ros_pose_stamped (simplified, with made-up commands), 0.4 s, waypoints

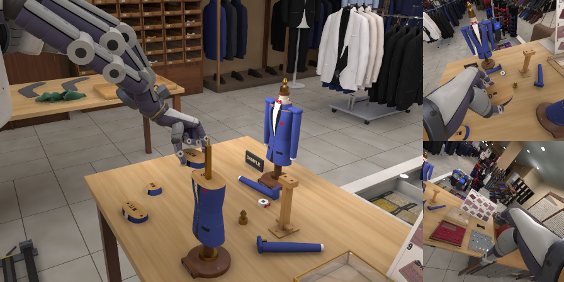R 449 -431 1367, 32 11 -94, 89 32 34, 96, tips 15 -12 123, 21 106 124, 4 106 125, -13 107 122, -28 104 102. L 515 201 1035, 26 -33 -91, -79 -61 0, 35, tips 15 -12 124, 15 -78 125, 6 -45 63, -10 -43 56, -22 -42 51. Camera 551 -670 1458, 1 92 -40, 100 -1 0
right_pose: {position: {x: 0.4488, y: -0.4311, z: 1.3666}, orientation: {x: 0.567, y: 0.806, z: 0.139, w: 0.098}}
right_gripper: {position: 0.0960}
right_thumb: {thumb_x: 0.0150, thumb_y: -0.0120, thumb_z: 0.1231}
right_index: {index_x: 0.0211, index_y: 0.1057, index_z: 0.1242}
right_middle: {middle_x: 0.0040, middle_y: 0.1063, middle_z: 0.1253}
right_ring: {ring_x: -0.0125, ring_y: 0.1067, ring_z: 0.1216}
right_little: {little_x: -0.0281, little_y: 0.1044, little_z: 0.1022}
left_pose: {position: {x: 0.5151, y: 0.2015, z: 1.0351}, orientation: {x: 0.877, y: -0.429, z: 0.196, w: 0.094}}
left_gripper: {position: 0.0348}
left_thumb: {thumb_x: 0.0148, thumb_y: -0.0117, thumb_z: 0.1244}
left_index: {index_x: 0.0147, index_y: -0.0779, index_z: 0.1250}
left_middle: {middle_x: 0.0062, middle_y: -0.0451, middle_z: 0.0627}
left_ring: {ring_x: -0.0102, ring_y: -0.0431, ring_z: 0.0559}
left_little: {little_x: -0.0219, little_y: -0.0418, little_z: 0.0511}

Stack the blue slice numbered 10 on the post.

right_pose: {position: {x: 0.4487, y: -0.4311, z: 1.3666}, orientation: {x: 0.567, y: 0.806, z: 0.139, w: 0.098}}
right_thumb: {thumb_x: 0.0149, thumb_y: -0.0120, thumb_z: 0.1231}
left_pose: {position: {x: 0.5335, y: 0.1103, z: 1.1658}, orientation: {x: 0.859, y: -0.464, z: 0.192, w: 0.101}}
left_gripper: {position: 0.0194}
left_thumb: {thumb_x: 0.0160, thumb_y: -0.0336, thumb_z: 0.1213}
left_index: {index_x: 0.0170, index_y: -0.0573, index_z: 0.1211}
left_middle: {middle_x: 0.0062, middle_y: -0.0444, middle_z: 0.0633}
left_ring: {ring_x: -0.0103, ring_y: -0.0437, ring_z: 0.0556}
left_little: {little_x: -0.0215, little_y: -0.0417, little_z: 0.0511}
